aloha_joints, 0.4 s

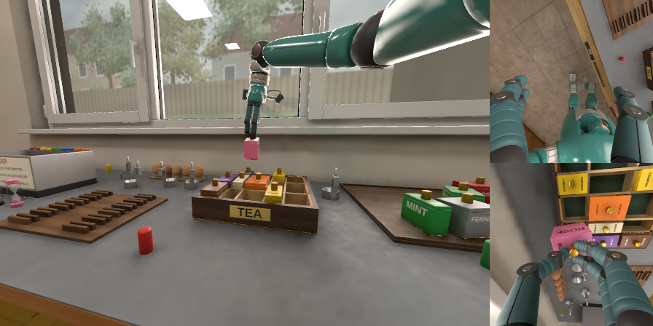R joints 96 87 -59 65 -86 93 62, 573 -522 205, 16 1 -99, -50 86 -8, 3, tips 0 -10 145, 12 12 146, -12 8 146. L joints 142 58 -76 75 -62 115 -34, 487 145 415, 0 0 -100, 0 -100 0, 126, tips 0 75 145, 12 -74 147, -12 -74 147. Torso joints 416. Base. Head -46 9. Camera 166 -66 205, 69 -71 -16, -72 -70 0
[2.473, 1.006, -1.319, 1.308, -1.074, 2.009, -0.594, 1.00, 0.000, 0.075, 0.145, 0.012, -0.074, 0.147, -0.012, -0.074, 0.147, 1.676, 1.515, -1.037, 1.136, -1.494, 1.616, 1.090, 0.02, 0.000, -0.010, 0.145, 0.012, 0.012, 0.146, -0.012, 0.008, 0.146, 0.416, 0.000, 0.000, 0.000, -0.801, 0.161]

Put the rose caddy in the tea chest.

[2.478, 1.009, -1.316, 1.322, -1.068, 2.009, -0.581, 1.00, 0.000, 0.075, 0.145, 0.012, -0.074, 0.147, -0.012, -0.074, 0.147, 1.671, 1.528, -1.034, 1.150, -1.487, 1.613, 1.092, 0.00, 0.000, -0.002, 0.141, 0.012, 0.002, 0.142, -0.012, 0.004, 0.145, 0.416, 0.042, 0.027, 0.004, -0.801, 0.161]
